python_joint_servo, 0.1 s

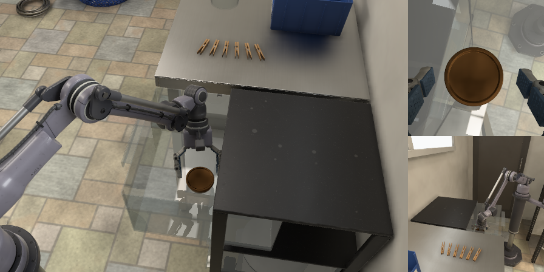R joints -12 72 137 -22 110 -50, 517 28 717, -26 -42 -87, -85 52 0, 100. Camera 177 -449 1629, 37 50 -78, 81 -59 1
arm.servo_j([-0.217, 1.262, 2.398, -0.388, 1.922, -0.874])
arm.gripper.move(0.100)

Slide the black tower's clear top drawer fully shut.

arm.servo_j([-0.241, 1.134, 2.367, -0.379, 1.932, -0.850])
